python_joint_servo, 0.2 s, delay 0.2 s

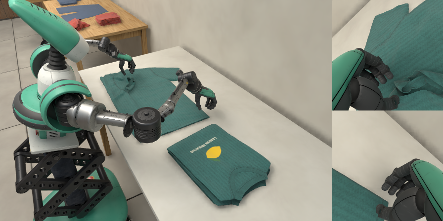R joints 101 50 -85 89 62 -64 46, 671 -225 53, 0 0 -100, 100 -1 0, 25, tips 15 27 125, 21 67 126, 4 67 126, -13 68 121, -27 70 109. L joints 106 87 -90 136 61 -68 55, 469 269 69, 1 0 -100, -100 -1 -1, 29, tips 15 -25 124, 21 -69 126, 4 -69 125, -12 -69 122, -28 -71 110. Torso joints 147. Base. Camera 61 -1044 793, 35 72 -60, 88 -47 -4
right.servo_j([1.758, 0.865, -1.490, 1.556, 1.076, -1.117, 0.795])
right.gripper.move(0.025)
right.move_thumb(0.015, 0.027, 0.125)
right.move_index(0.021, 0.067, 0.126)
right.move_middle(0.004, 0.067, 0.126)
right.move_ring(-0.013, 0.068, 0.121)
right.move_little(-0.027, 0.070, 0.109)
left.servo_j([1.858, 1.523, -1.564, 2.380, 1.072, -1.188, 0.962])
left.gripper.move(0.029)
left.move_thumb(0.015, -0.025, 0.124)
left.move_index(0.021, -0.069, 0.126)
left.move_middle(0.004, -0.069, 0.125)
left.move_ring(-0.012, -0.069, 0.122)
left.move_little(-0.028, -0.071, 0.110)
torso.move(0.147)
base.move(0.000, 0.000, 0.000)

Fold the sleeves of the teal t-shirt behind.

right.gripper.move(0.026)
left.servo_j([1.766, 1.525, -1.623, 2.389, 0.871, -1.065, 1.052])
left.move_index(0.021, -0.068, 0.125)
